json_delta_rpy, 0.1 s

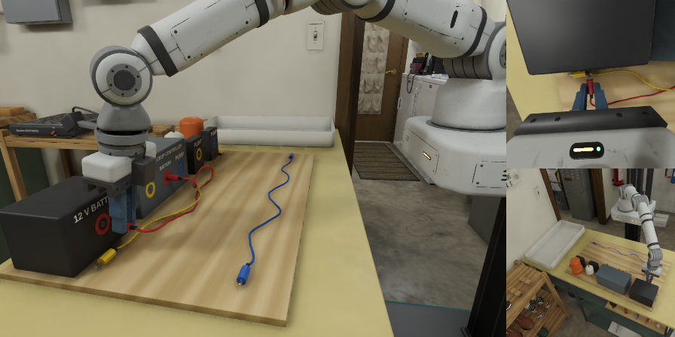R 697 413 72, 16 -2 -99, -5 -100 1, 13. Base. Camera 410 803 308, 18 -93 -33, -98 -19 -2

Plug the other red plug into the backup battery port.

{"arm": {"position": {"x": 4.3, "y": -0.2, "z": -0.4}, "rotation": {"roll": 0.2, "pitch": -0.2, "yaw": -0.2}, "grip": 0.00}}
